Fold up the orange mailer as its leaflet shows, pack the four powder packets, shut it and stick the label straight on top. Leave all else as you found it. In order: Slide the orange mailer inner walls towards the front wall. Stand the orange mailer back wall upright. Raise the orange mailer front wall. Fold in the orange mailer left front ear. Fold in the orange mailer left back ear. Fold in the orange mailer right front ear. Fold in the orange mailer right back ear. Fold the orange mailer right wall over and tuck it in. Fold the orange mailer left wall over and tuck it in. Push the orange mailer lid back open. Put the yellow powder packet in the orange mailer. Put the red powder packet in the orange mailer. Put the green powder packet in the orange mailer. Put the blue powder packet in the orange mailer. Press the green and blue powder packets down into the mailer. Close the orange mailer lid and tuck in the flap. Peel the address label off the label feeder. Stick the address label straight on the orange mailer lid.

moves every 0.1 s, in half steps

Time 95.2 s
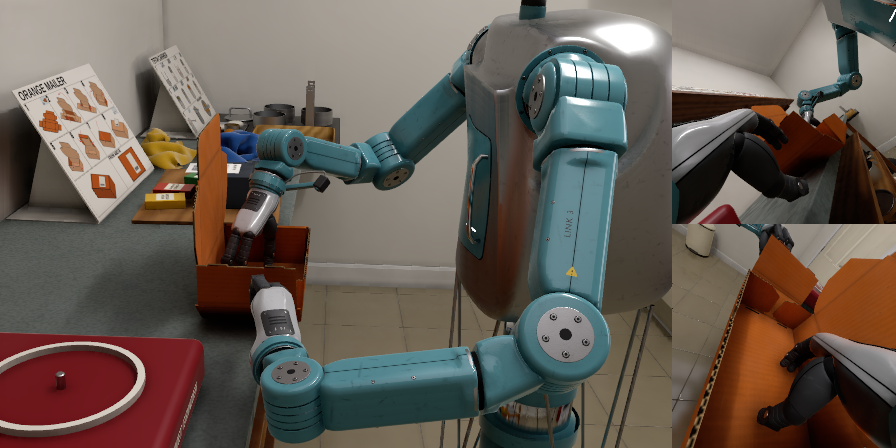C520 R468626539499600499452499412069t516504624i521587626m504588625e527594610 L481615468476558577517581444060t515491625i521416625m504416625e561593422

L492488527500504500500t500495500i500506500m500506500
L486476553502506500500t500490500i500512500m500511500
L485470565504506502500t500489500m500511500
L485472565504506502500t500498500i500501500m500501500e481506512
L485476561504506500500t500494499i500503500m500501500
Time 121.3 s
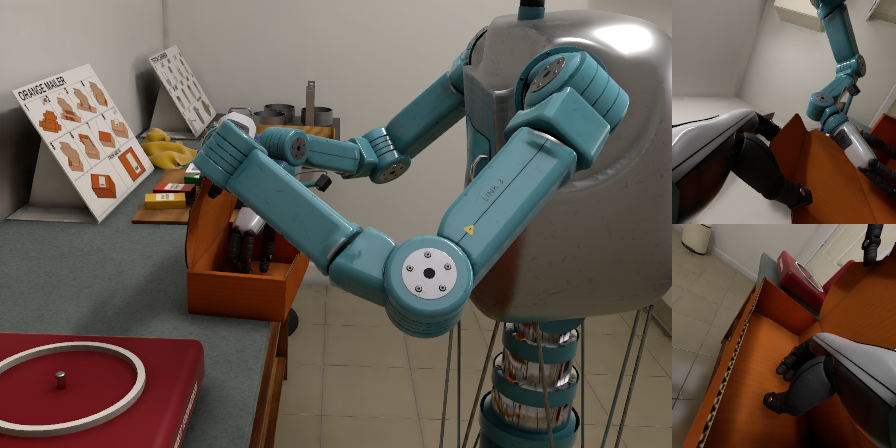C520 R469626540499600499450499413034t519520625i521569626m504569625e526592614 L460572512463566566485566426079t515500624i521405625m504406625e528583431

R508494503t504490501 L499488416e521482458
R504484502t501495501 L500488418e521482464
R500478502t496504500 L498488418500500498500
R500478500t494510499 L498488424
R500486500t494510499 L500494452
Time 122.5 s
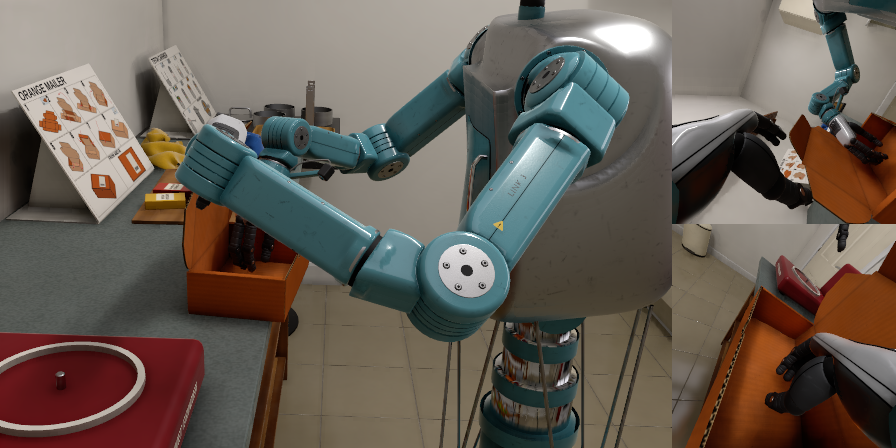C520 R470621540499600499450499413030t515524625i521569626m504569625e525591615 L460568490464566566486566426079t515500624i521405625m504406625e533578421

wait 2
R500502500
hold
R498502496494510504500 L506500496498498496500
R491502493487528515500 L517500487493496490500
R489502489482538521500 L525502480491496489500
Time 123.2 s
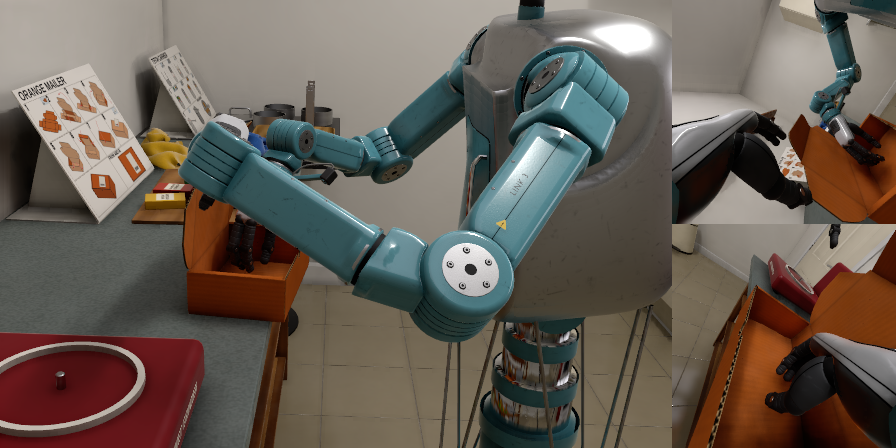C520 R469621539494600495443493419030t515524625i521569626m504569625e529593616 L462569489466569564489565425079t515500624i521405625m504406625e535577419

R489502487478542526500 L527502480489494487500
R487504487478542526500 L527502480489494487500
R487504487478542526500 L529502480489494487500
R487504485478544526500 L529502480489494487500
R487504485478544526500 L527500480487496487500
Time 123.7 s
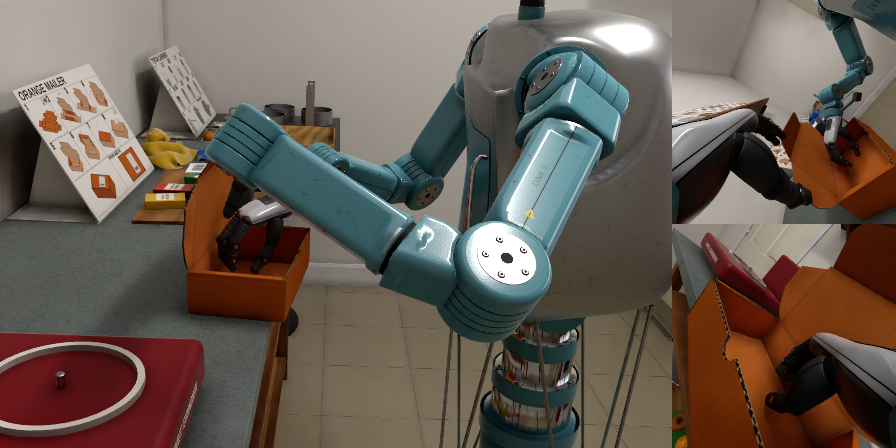C520 R465622535468593483421464450030t515524625i521569626m504569625e545605609 L469569483471578555501558418079t515500624i521405625m504406625e541572412

R485502489483532519500e547528454 L527500480487496485500
R480502496493516511500e505506486 L527502480489494485500
R472500502e478494502 L527502480489494487500
R468500504e474490502 L527502480489494487500
R464500505e474488498 L527502480489494487500
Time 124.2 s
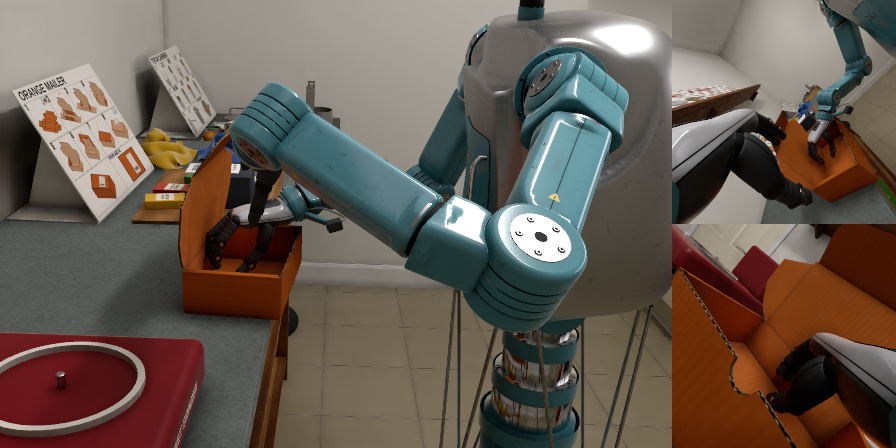C520 R458622534457588482419453465030t515524625i521569626m504569625e547608604 L477570477479587544512547413079t515500624i521405625m504406625e546565406

R462500503e472488496 L527502480489496487500
R462500503 L527502480489496487500
R462502505 L525502480489494487500
R462500505 L527502480487494485500
R462500505 L527502480487494485500
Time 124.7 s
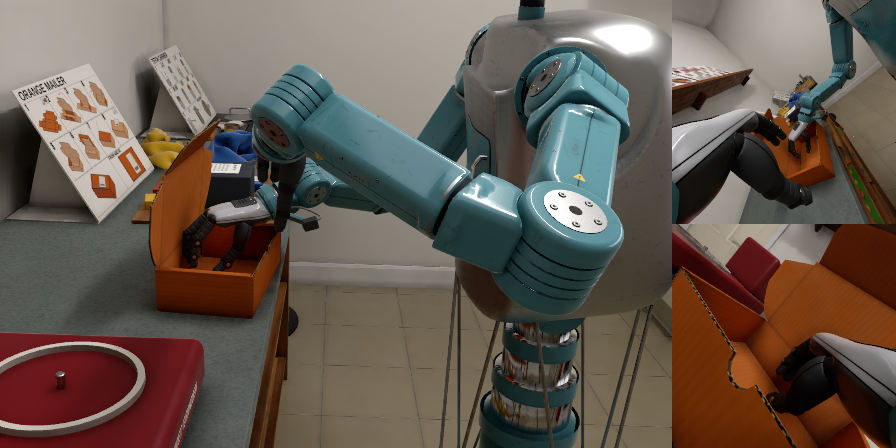C520 R448622536457588482419453465030t515524625i521569626m504569625e540604603 L484571471488593534522536409079t515500624i521405625m504406625e551558402

R483490507502500494500 L519502484491496489500
R521472512507502485500 L509502491
R546448521510504477500
R550428530512508471500
R547414538511510467500
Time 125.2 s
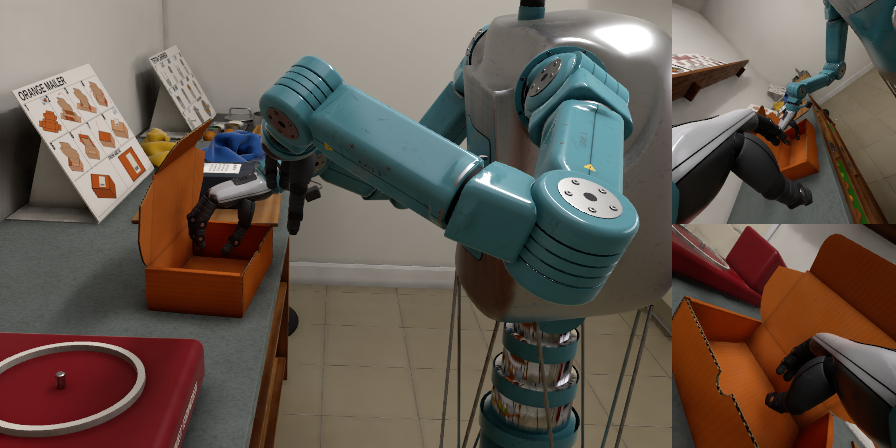C520 R452614539467594487413465465030t515524625i521569626m504569625e535601605 L487571469492595530525531408079t515500624i521405625m504406625e553555401

R545408541513510467500
R535428531510508473500
R517464517
hold
R502500500502500498500
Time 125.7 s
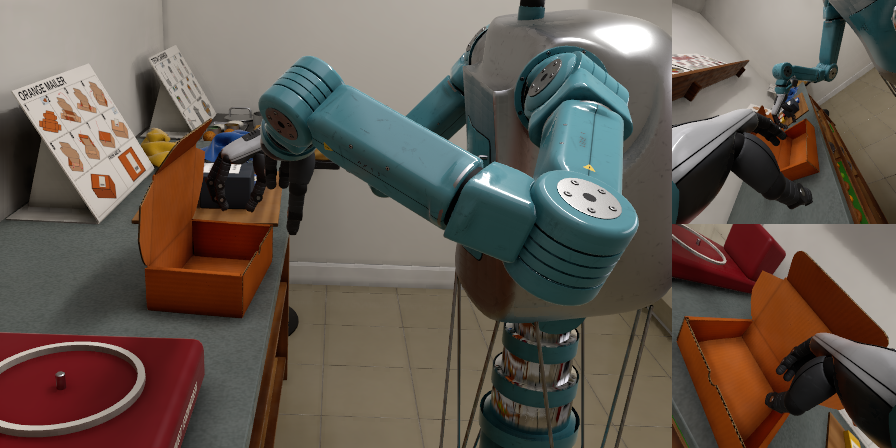C520 R461598547486599495406485469030t515524625i521569626m504569625e527596604 L487571469492595530525531408079t515500624i521405625m504406625e553555401

hold
hold
B500497503
B500488512
B500476525
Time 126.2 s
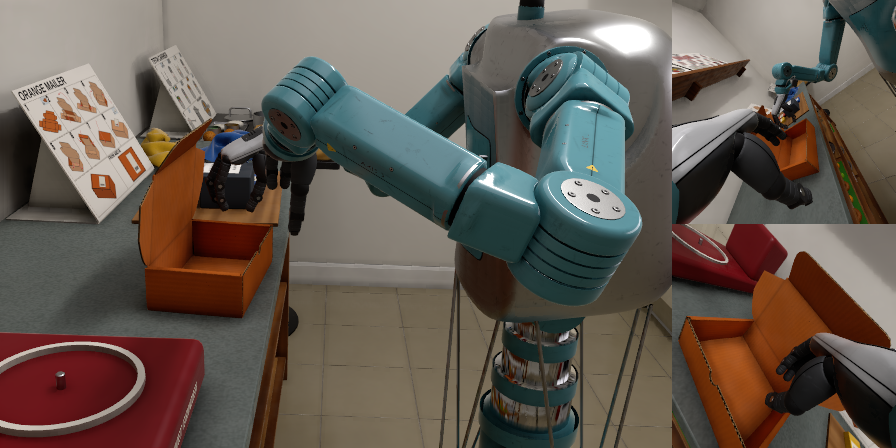C520 R461598546487599496407486467030t515524625i521569626m504569625e525595605 L488571469492595530526531409079t515500624i521405625m504406625e555555402

B501463537
B502453547
B502445555
B502440561
B503437564
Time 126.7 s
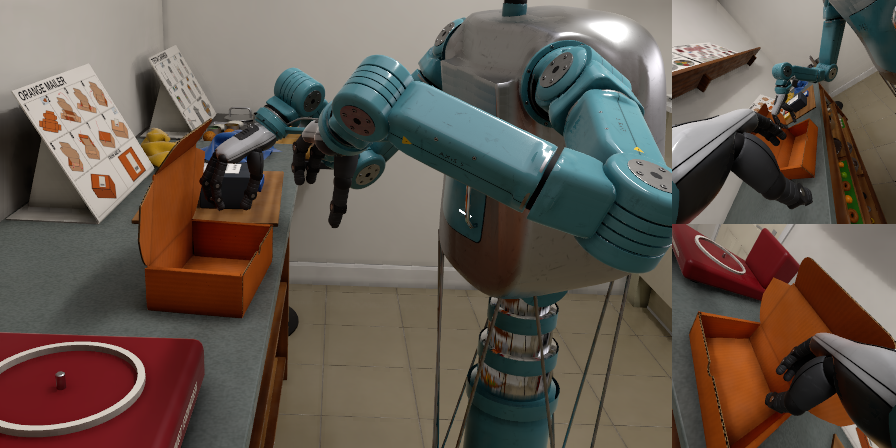C520 R458598548488599494414486451030t515524625i521569626m504569625e511595617 L499571477486595528543531415079t515500624i521405625m504406625e578555424

B503438563
B503442559
B503448553
B502456545
B501466535
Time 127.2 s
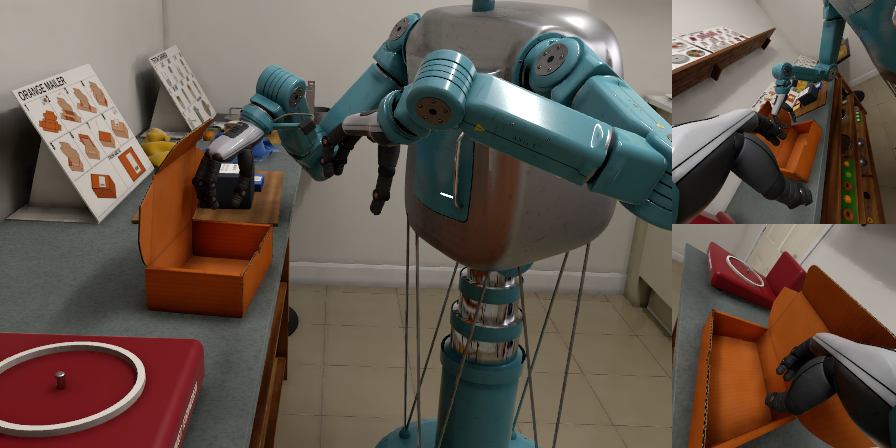C520 R454598550490599491427486433030t515524625i521569626m504569625e491595628 L509571489481595524560531426079t515500624i521405625m504406625e598555453

B500478523
B500491510
hold
hold
hold
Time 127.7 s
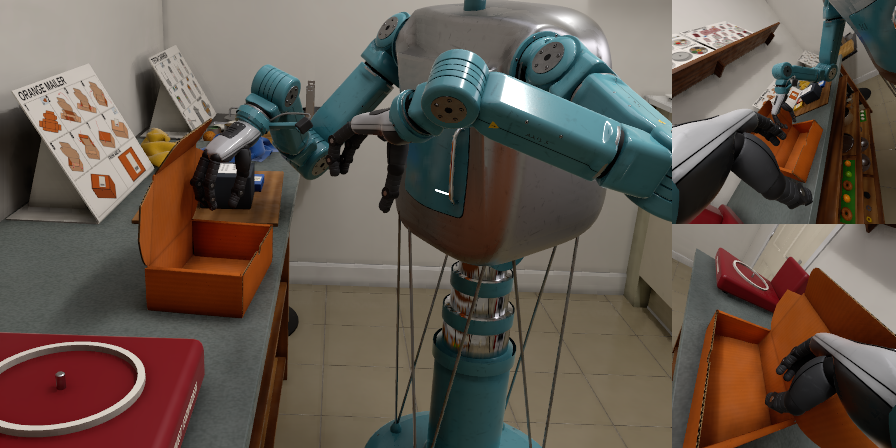C520 R454598549490599491430486430030t515524625i521569626m504569625e488595629 L512571491480595524563531429079t515500624i521405625m504406625e601555459

hold
hold
hold
R516500545504502496500t500496500i500505500m500505500
R531498590507502491500t500490500i500510500m500510500
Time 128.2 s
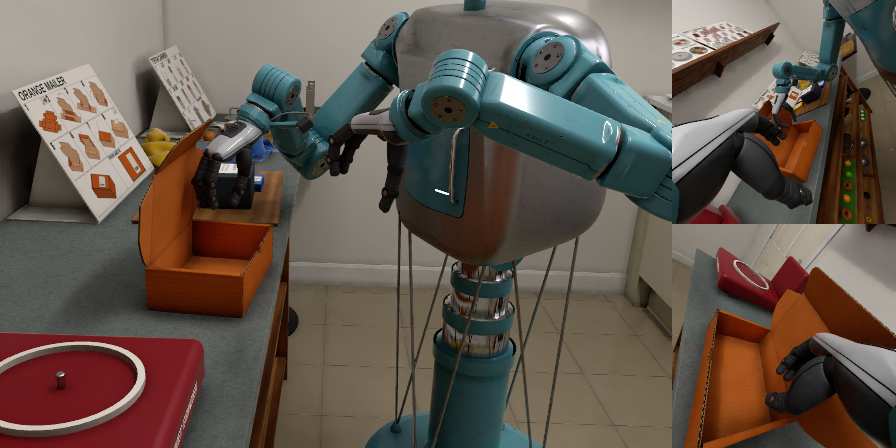C520 R455598553491599492429488431031t515524625i521570626m504570625e488596632 L511571491480595524563531429079t515500624i521405625m504406625e601555459

R539502613509502491500t500485500i500515500m500515500
R537508617509502491500t500485500i500515500m500515500
R519510619509494489500
R495508619509484491500
R460504605508468495500
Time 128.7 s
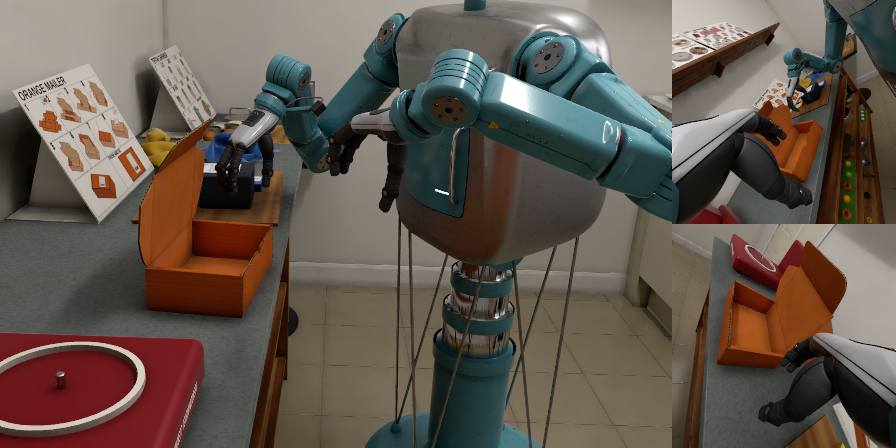C520 R461600584499600499432498427066t515506625i521588626m504588625e492598656 L511571491480595524563531429079t515500624i521405625m504406625e601555459

R429500588504456498500
R412498577502450498500
R410498575502450498500e477456544
R410496575500450500500
R409496573498450500500
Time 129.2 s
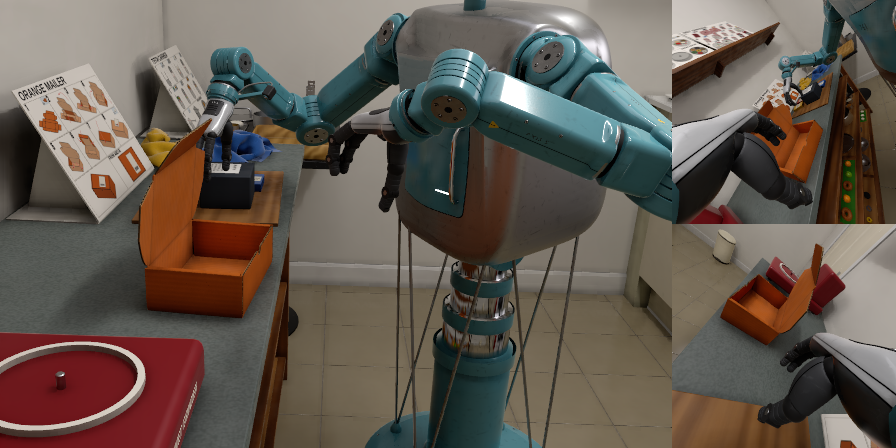C520 R440599605500600500469500405068t515506625i521588626m504588625e488586673 L511571491480595523563531429079t515500624i521405625m504406625e601555459

R409496573500450502500
R411498571502450502500
R415502569502452502500
R419508566500456500500
R440534551500466500500
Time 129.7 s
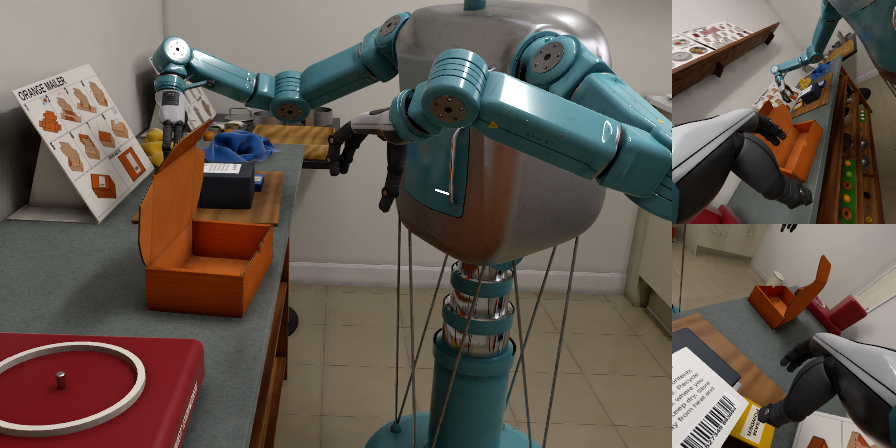C520 R417599624501600499513499401068t515506625i521588626m504588625e474572668 L511571491480595523563531429079t515500624i521405625m504406625e601555459

R464564529502480502500
R485578513504492502500
R494572504
R500548500502500502500
R500520500
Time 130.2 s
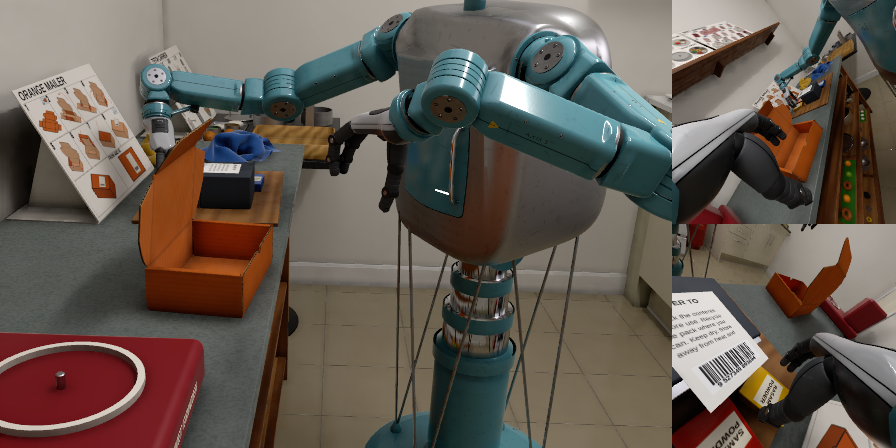C520 R412615628500600500522500402068t515506625i521588626m504588625e471571662 L511571491480595523563531429079t515500624i521405625m504406625e601555459

hold
hold
R500514502
R500530504
R500536504
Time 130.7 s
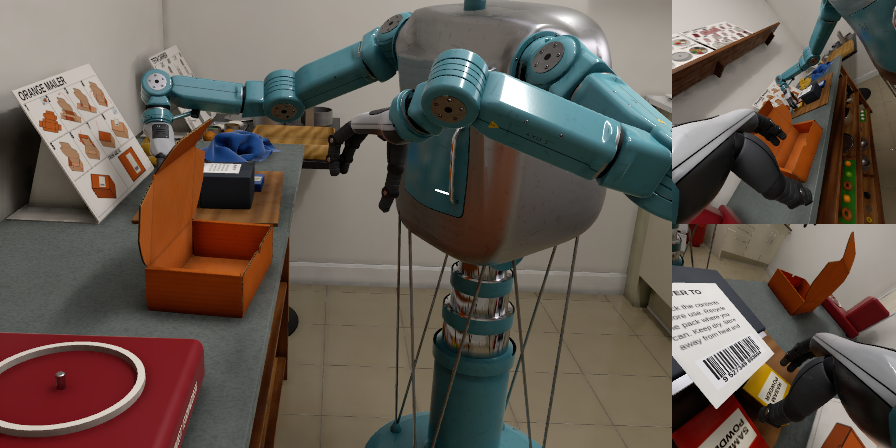C520 R412619628500600500522500402068t515506625i521588626m504588625e472572662 L511571491480595523563531429079t515500624i521405625m504406625e601555459

R498532502
R498520502
R500508502
hold
hold
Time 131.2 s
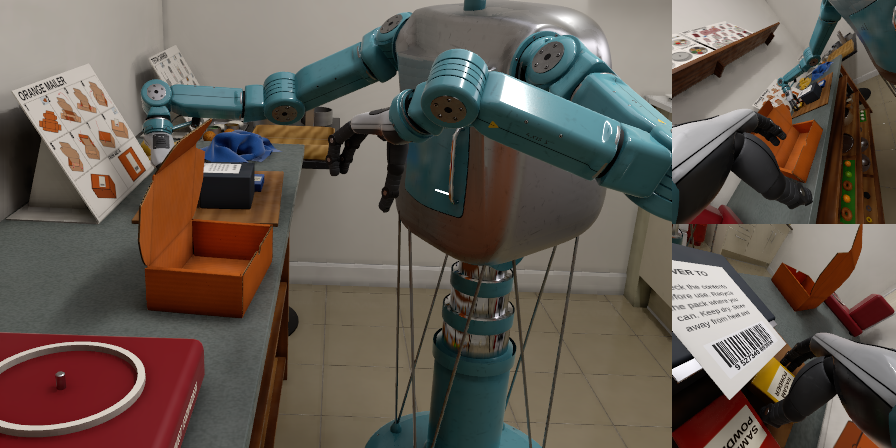C520 R412623629500600500522500402067t515506625i521588626m504588625e472573661 L511571491480595523563531429079t515500624i521405625m504406625e601555459

hold
Rt500501500i500499500m500497500
Rt500503500i500496500m500495500
Rm500495500
Rt500503500i500496500m500495500
Rt500503500i500496500m500495500
Ri500496500m500495500
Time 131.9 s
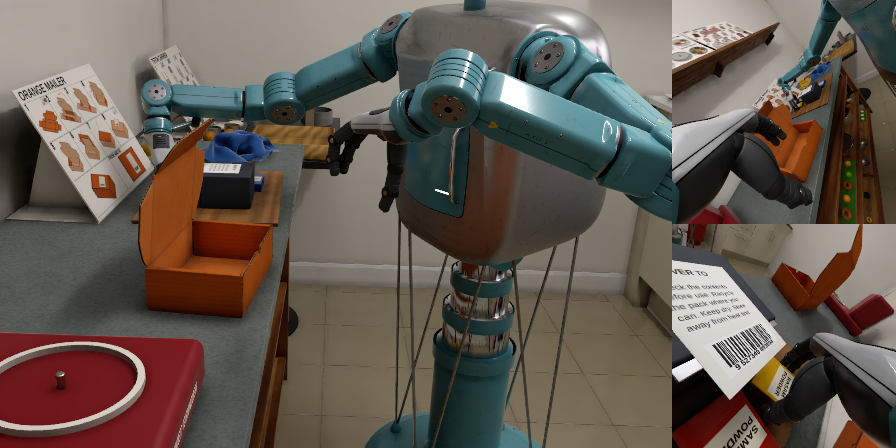C520 R412623629500600500522500402059t515509625i521583626m504582625e472573661 L511571491480595523563531429079t515500624i521405625m504406625e601555459

Rt500503500i500495500m500495500
Rt500503500i500495500m500495500
Rt500503500i500495500m500499500
Rt500498500i500495500
Rt500503499i500497499m500498499
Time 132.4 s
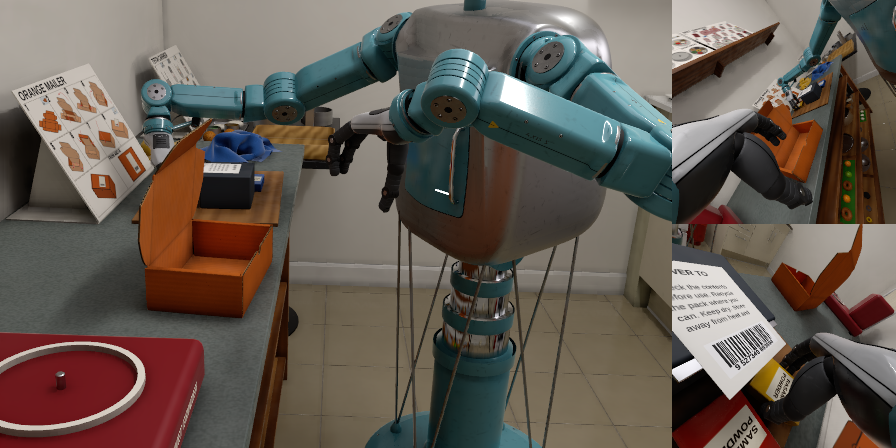C520 R412623629500600500522500402053t515509625i521577626m504578626e472573661 L511571491480595523563531429079t515500624i521405625m504406625e601555459

Rt500511499i500493499m500495499
Rt501521497i500490498m500493498
Rt501521497i499488498
R500496500t501522497i499487498m500492499
R500476500m500491498
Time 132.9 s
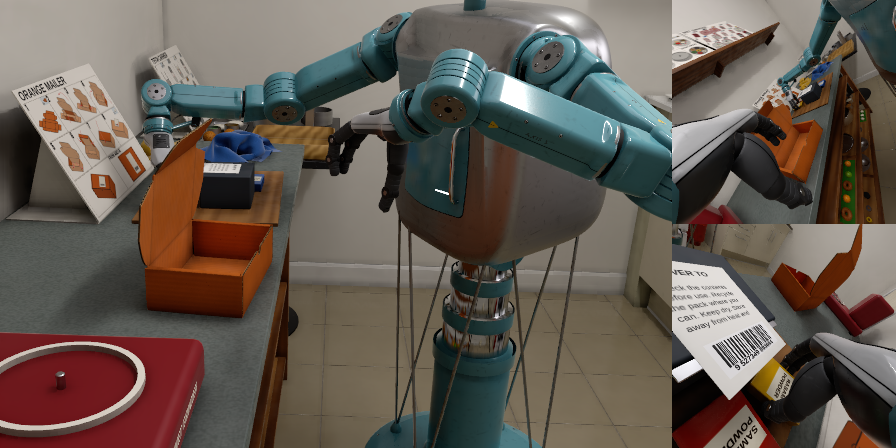C520 R412623629500600500522500402049t515512624i521576625m504577625e472573661 L511571491480595523563531429079t515500624i521405625m504406625e601555459

R500458500
R500468500i500486498
R500488500
hold
hold
R486466499
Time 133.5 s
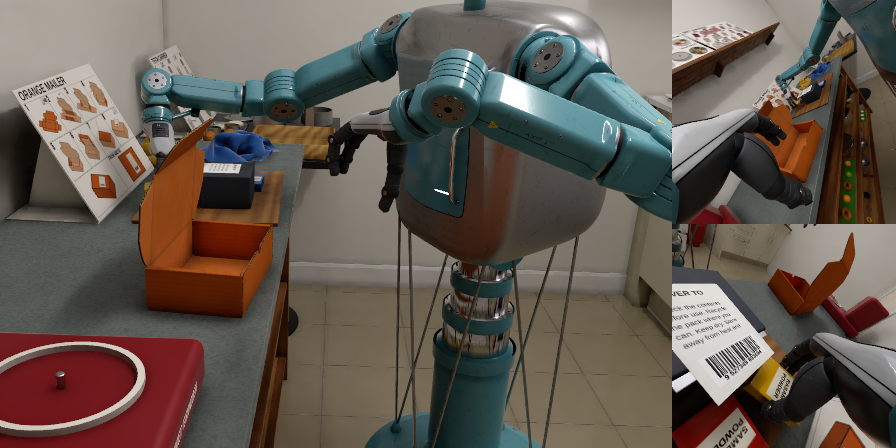C520 R412617629500600500522500402049t515512624i521576626m504576625e472572662 L511571491480595523563531429079t515500624i521405625m504406625e601555459

R476430498
R483406493500502500500
R505404490500506500500
R532432475500518500500
R555468458500528500500
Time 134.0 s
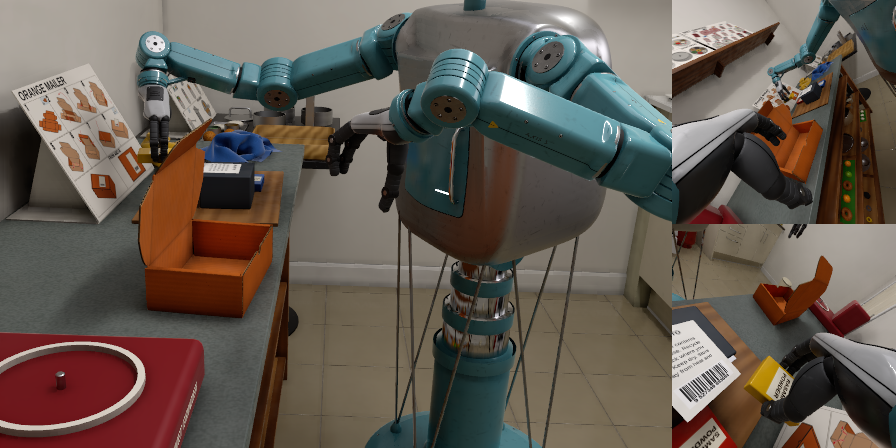C520 R411597626499600501516501401049t515512624i521576626m504576625e470567664 L511571491480595523563531429079t515500624i521405625m504406625e601555459

R572490444500536500500
R585500435498544498500
R593508429498548498500
R595512426498548498500
R594512424498548498500
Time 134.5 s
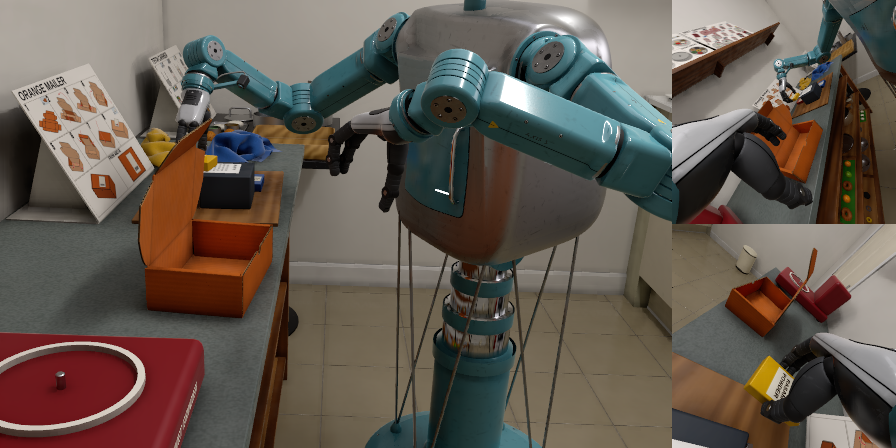C520 R433597609499600501477501403049t515512624i521576626m504576625e483582673 L511571491480595524563531429079t515500624i521405625m504406625e601555459

R595510426498548498500e537548487
R595508426498548500500e530548470
R595508426498548500500e523546454
R586510423498548498500e513544433
R572510418498548498500
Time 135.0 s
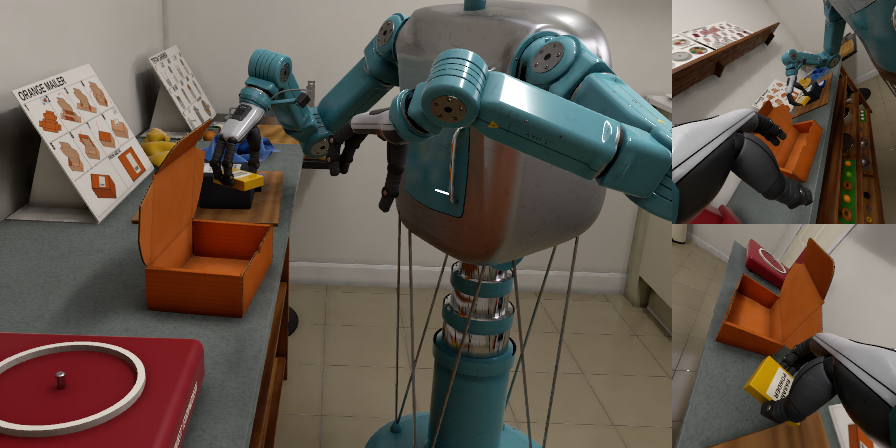C520 R458599589500600500437500422049t515512624i521576626m504576625e491594663 L511571491480595523563531429079t515500624i521405625m504406625e601555459

R547508412500546498500
R519504408500544500500
R497504406500540500500
R487506407500538500500
R483506409500536500500e483476407
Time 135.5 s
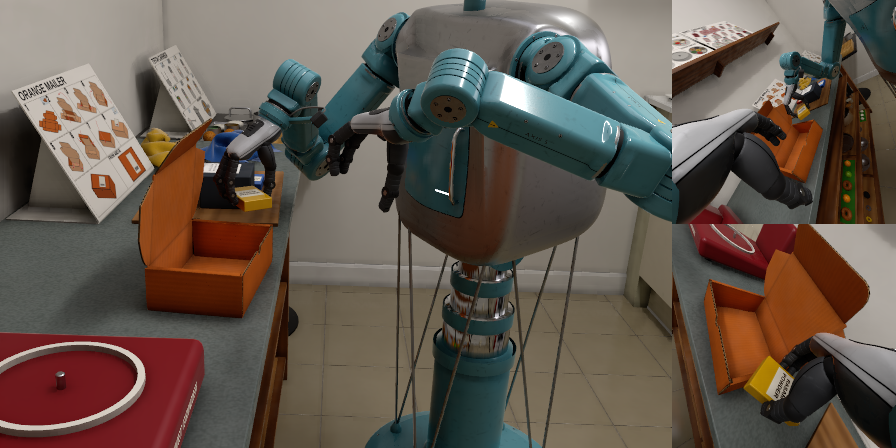C520 R463601565501600500412501452049t515512624i521576626m504576625e489598634 L511571491480595523563531429079t515500624i521405625m504406625e601555459

R483506409500536500500e468456422
R481506409500536502500e462444425
R481506409498536502500e470440420
R479506409498536500500e491448412
R481506409498536500500e507448405
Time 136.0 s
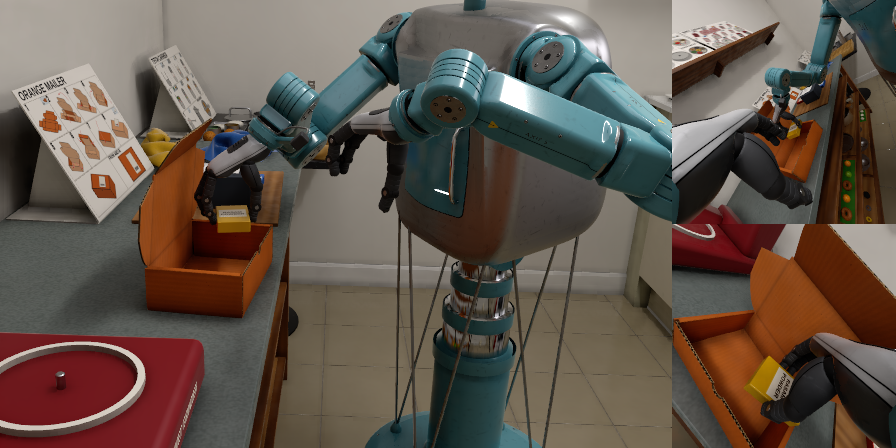C520 R458603541500600501401500484049t515512624i521576626m504576625e483584611 L511571491480595523563531429079t515500624i521405625m504406625e601555459

R483506407498536500500e509436405
R481506407498536500500e511418405
R482504425498528500500e516426421
R491502463498514500500e511460459
R497502492498504498500
